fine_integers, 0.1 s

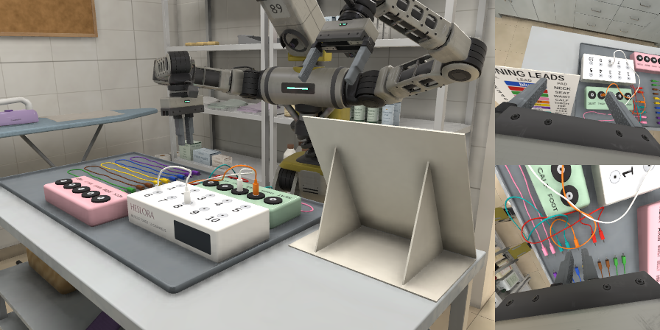R 463 -153 155, 2 7 -100, 98 -20 1, 17. L 503 283 339, 60 -16 -79, -26 -97 0, 110. Base. Camera 1294 659 388, -78 -57 -26, -58 81 -2
46314,-15347,15532,-23975,-19606,-980,1681,50258,28270,33946,28696,-3729,9891,11000,0,0,0

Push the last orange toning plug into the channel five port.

45326,-16190,12835,-23907,-20807,476,1681,50279,28278,33931,28699,-3729,9890,11000,2,1,1
